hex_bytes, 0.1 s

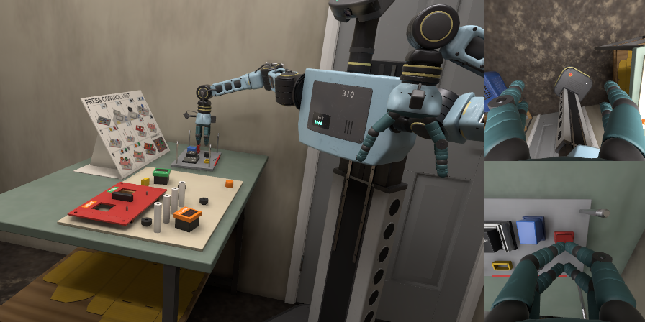R -144 371 1520, 0 100 0, 6 0 100, 0, tips 18 -5 131, 19 7 132, -19 5 130, -19 -8 130. L 300 146 596, 0 100 0, -91 0 42, 112, tips 19 66 131, 19 -66 131, -19 -66 131, -19 66 131. Base. Camera 1237, 3 28 96, 100 -9 0

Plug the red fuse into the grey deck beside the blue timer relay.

7FE7FA81A800800800FFF8008587B180078A77880078578380087A783800800800800800800000800800800800800800800800800800800800800800800
